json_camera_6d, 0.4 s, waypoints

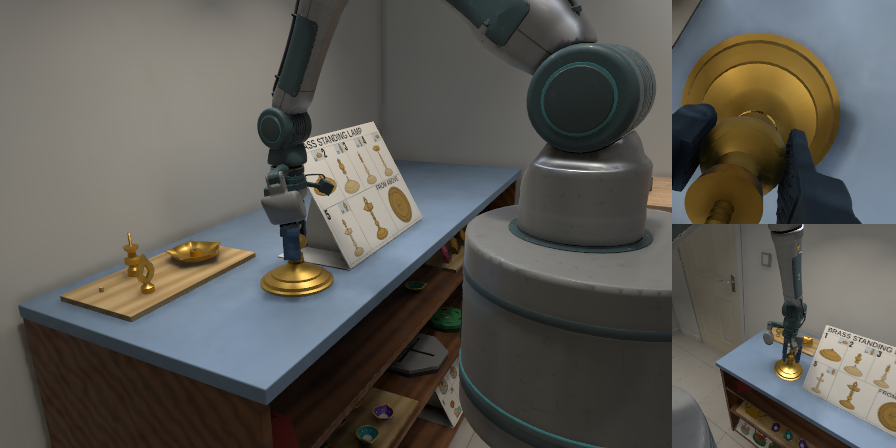R -85 58 1059, 4 95 31, -15 31 -94, 47. Base. Camera 439, -3 -95 -30
{"arm": {"position": [-0.085, 0.058, 1.059], "rotation": [0.988, 0.013, -0.155, -0.152, 0.307, -0.939], "gripper": 0.047}, "base": [0.000, 0.000, 0.000]}

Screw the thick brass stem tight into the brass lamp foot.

{"arm": {"position": [-0.103, 0.055, 1.070], "rotation": [0.480, 0.251, -0.840, -0.877, 0.164, -0.452], "gripper": 0.044}, "base": [0.000, 0.000, 0.000]}
